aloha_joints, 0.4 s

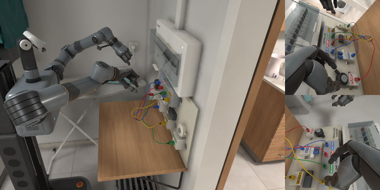R joints 139 87 -118 137 57 -34 27, 548 -76 332, 71 -14 -69, 37 91 20, 18, tips 17 22 123, 26 70 125, 6 44 75, -13 40 66. L joints 30 94 6 123 103 -63 -24, 537 270 334, 50 12 -86, -45 88 -15, 18, tips 16 -23 123, 26 -70 125, 6 -44 75, -13 -41 67. Torso joints 594. Base. Camera 420 -981 815, 15 85 -50, 99 -16 3
[0.517, 1.644, 0.113, 2.141, 1.799, -1.100, -0.420, 0.18, 0.016, -0.023, 0.123, 0.026, -0.070, 0.125, 0.006, -0.044, 0.075, -0.013, -0.041, 0.067, 2.434, 1.510, -2.067, 2.390, 0.999, -0.591, 0.464, 0.19, 0.017, 0.022, 0.123, 0.026, 0.070, 0.125, 0.006, 0.044, 0.075, -0.013, 0.040, 0.066, 0.594, 0.000, 0.000, 0.000]

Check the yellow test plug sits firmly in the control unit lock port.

done
